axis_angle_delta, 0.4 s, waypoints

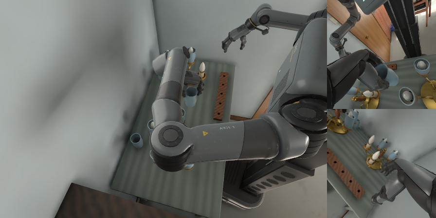R 341 -409 249, 0 -1 -100, 88 48 0, 76, tips 16 0 124, 28 93 125, 6 93 124, -13 40 66. L 418 34 331, -1 1 -100, 75 66 0, 45, tips 16 -15 124, 26 -76 125, 6 -76 125, -13 -42 57. Base. Camera 252 499 1018, 30 -42 -86, -89 -46 -8

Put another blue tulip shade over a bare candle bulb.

right position: 0.0 0.0 0.0; thumb: 0.0 0.0 0.0; index: 0.0 0.0 0.0; middle: 0.0 -0.1 0.0; ring: 0.0 0.0 0.0
left position: 2.5 -15.1 0.3; rotation: -0.04 -0.02 1.00 17.7; gripper: 3.0; thumb: 0.1 -1.7 -0.3; index: -0.1 0.8 -0.1; middle: 0.0 0.9 -0.2; ring: 0.0 0.1 0.0
base: 0.0 0.0 0.0
